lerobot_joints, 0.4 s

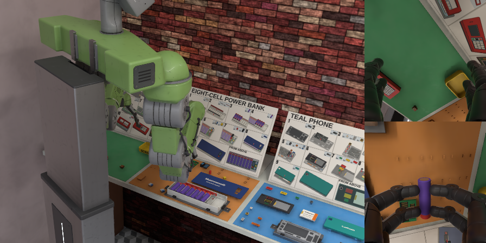R joints -38 13 15 83 142 134 63, 420 134 42, -5 21 -98, -33 92 21, 12, tips 18 -14 130, 18 14 130, -18 14 130, -18 -14 130. L joints 45 -30 81 62 120 147 -128, 338 456 111, 0 -1 -100, 92 -39 0, 126, tips 18 74 147, 18 -74 147, -18 -74 147, -18 74 147. Torso joints 721. Base. Camera -628 -1095 1029, 58 68 -45, 77 -64 4
{"right_j1.pos": -38.4, "right_j2.pos": 13.4, "right_j3.pos": 15.1, "right_j4.pos": 82.8, "right_j5.pos": 141.9, "right_j6.pos": 134.1, "right_j7.pos": 62.9, "right_grip.pos": 10, "right_thumb_x.pos": 18.4, "right_thumb_y.pos": -14.4, "right_thumb_z.pos": 130.1, "right_index_x.pos": 18.4, "right_index_y.pos": 13.7, "right_index_z.pos": 130.0, "right_middle_x.pos": -18.4, "right_middle_y.pos": 13.8, "right_middle_z.pos": 130.2, "right_ring_x.pos": -18.4, "right_ring_y.pos": -14.3, "right_ring_z.pos": 130.5, "left_j1.pos": 45.1, "left_j2.pos": -30.3, "left_j3.pos": 80.9, "left_j4.pos": 61.6, "left_j5.pos": 120.3, "left_j6.pos": 147.5, "left_j7.pos": -127.7, "left_grip.pos": 100, "left_thumb_x.pos": 18.4, "left_thumb_y.pos": 74.0, "left_thumb_z.pos": 146.6, "left_index_x.pos": 18.4, "left_index_y.pos": -74.1, "left_index_z.pos": 146.5, "left_middle_x.pos": -18.4, "left_middle_y.pos": -74.1, "left_middle_z.pos": 146.5, "left_ring_x.pos": -18.4, "left_ring_y.pos": 74.1, "left_ring_z.pos": 146.5, "t1.pos": 721.2, "forward.pos": 0.0, "left.pos": 0.0, "turn_left.pos": 0.0}

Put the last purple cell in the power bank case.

{"right_j1.pos": -28.3, "right_j2.pos": -3.6, "right_j3.pos": 23.9, "right_j4.pos": 94.9, "right_j5.pos": 133.2, "right_j6.pos": 147.1, "right_j7.pos": 44.4, "right_grip.pos": 0, "right_thumb_x.pos": 18.4, "right_thumb_y.pos": -10.1, "right_thumb_z.pos": 127.7, "right_index_x.pos": 18.4, "right_index_y.pos": 6.9, "right_index_z.pos": 126.4, "right_middle_x.pos": -18.4, "right_middle_y.pos": 6.7, "right_middle_z.pos": 126.6, "right_ring_x.pos": -18.4, "right_ring_y.pos": -7.7, "right_ring_z.pos": 127.2, "left_j1.pos": 45.1, "left_j2.pos": -30.2, "left_j3.pos": 80.8, "left_j4.pos": 61.6, "left_j5.pos": 120.4, "left_j6.pos": 147.4, "left_j7.pos": -127.7, "left_grip.pos": 100, "left_thumb_x.pos": 18.4, "left_thumb_y.pos": 74.0, "left_thumb_z.pos": 146.6, "left_index_x.pos": 18.4, "left_index_y.pos": -74.1, "left_index_z.pos": 146.5, "left_middle_x.pos": -18.4, "left_middle_y.pos": -74.1, "left_middle_z.pos": 146.5, "left_ring_x.pos": -18.4, "left_ring_y.pos": 74.1, "left_ring_z.pos": 146.5, "t1.pos": 721.2, "forward.pos": 0.0, "left.pos": 0.0, "turn_left.pos": 0.0}
